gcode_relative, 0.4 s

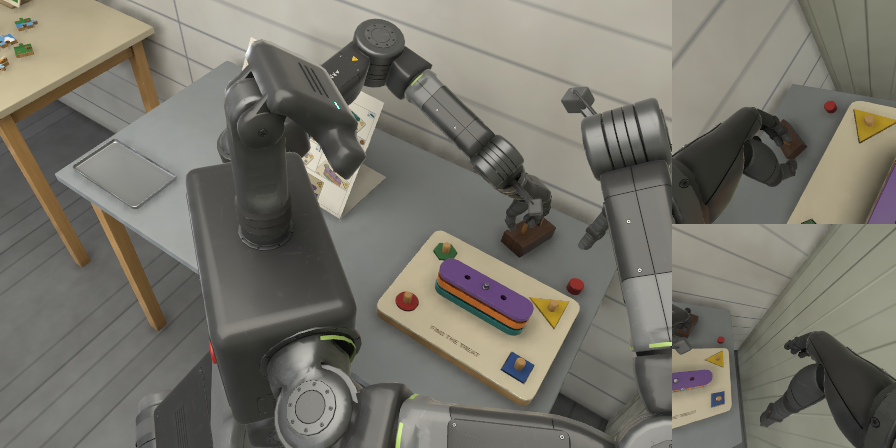R 455 -112 460, 0 0 -100, 100 0 0, 96, tips 15 -12 123, 21 106 124, 4 106 125, -13 107 122, -28 104 102. L 534 149 163, 0 0 -100, -99 -11 0, 28, tips 15 -26 124, 23 -68 125, 6 -69 124, -10 -40 65, -22 -39 59. Base. Camera -47 -445 1010, 19 62 -76, 96 -28 1

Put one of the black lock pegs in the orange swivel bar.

T1 G91 G1 X0.0 Y0.3 Z0.0
T2 G91 G1 X52.2 Y40.9 Z2.4 A0.2 B0.1 C-14.1 S32.4
T2 M100 (thumb) 0.0 -0.7 0.1
T2 M100 (index) -0.5 -0.4 0.4
T2 M100 (middle) 0.0 -1.2 -0.1
T2 M100 (ring) 0.8 0.0 0.5
T2 M100 (little) -0.1 0.0 -0.3
